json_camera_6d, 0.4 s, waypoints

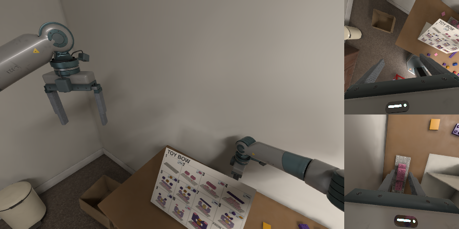R 333 363 834, 0 86 51, -57 42 -71, 48. L -303 21 540, 0 87 50, 100 1 -1, 128. Base. Camera 1569, 0 -86 -50
{"right": {"position": [0.333, 0.363, 0.834], "rotation": [0.824, 0.286, -0.489, -0.566, 0.417, -0.711], "gripper": 0.048}, "left": {"position": [-0.303, 0.021, 0.540], "rotation": [0.017, -0.501, 0.865, 1.000, 0.008, -0.015], "gripper": 0.128}, "base": [0.000, 0.000, 0.000]}

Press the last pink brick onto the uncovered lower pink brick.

{"right": {"position": [0.420, 0.387, 0.769], "rotation": [0.900, 0.216, -0.380, -0.437, 0.455, -0.776], "gripper": 0.048}, "left": {"position": [-0.302, 0.021, 0.539], "rotation": [0.017, -0.502, 0.864, 1.000, 0.009, -0.015], "gripper": 0.128}, "base": [0.000, 0.000, 0.000]}
